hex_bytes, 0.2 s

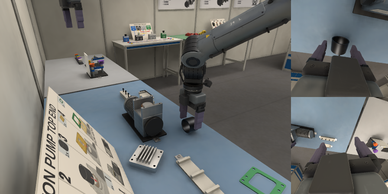R -331 42 917, 0 100 0, -75 0 66, 94. L 163 384 613, 0 100 0, -43 0 90, 78. Base. Camera 434, -1 42 91, 100 3 0

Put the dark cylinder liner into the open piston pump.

8008008008008008000008018058AA7EB8038002A8800800800
